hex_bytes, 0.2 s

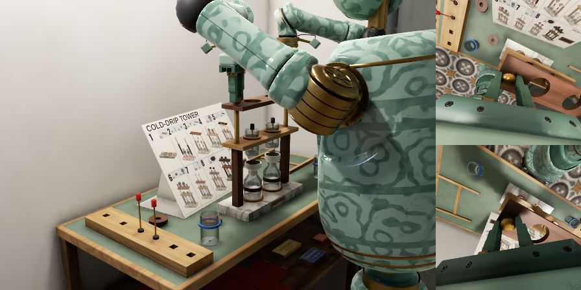R 213 211 1404, 0 100 0, 0 0 -100, 27. L 48 210 1217, 0 100 2, 49 -2 87, 27. Base. Camera 564, 0 27 96, 100 2 0

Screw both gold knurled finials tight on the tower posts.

7F58058018017FBD37D827FB7FF8028027FBD35FFA800800800
